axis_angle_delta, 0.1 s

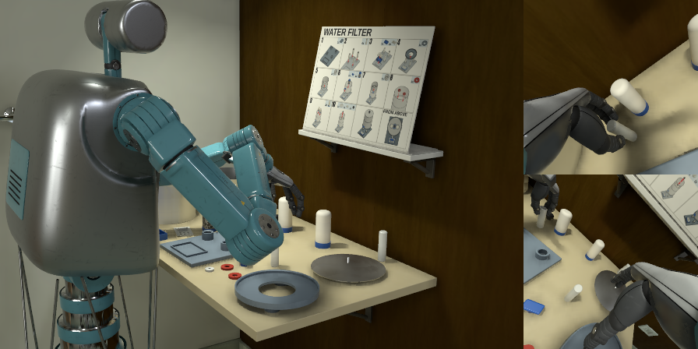R 450 -144 164, 0 0 -100, 100 0 0, 96, tips 15 -12 123, 21 106 124, 4 106 125. L 616 186 78, 0 1 -100, -98 -22 0, 29, tips 15 -24 124, 24 -67 126, 6 -69 125. Base. Camera -384 -1378 618, 52 82 -23, 84 -54 1

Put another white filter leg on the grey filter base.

right position: 0.0 0.0 0.0
left position: 0.0 0.0 -0.6; rotation: -0.50 -0.86 -0.05 0.1; gripper: 2.1; thumb: 0.0 -0.4 0.0; index: 0.0 0.6 0.0; middle: 0.0 0.5 0.0
base: 0.0 0.0 0.0
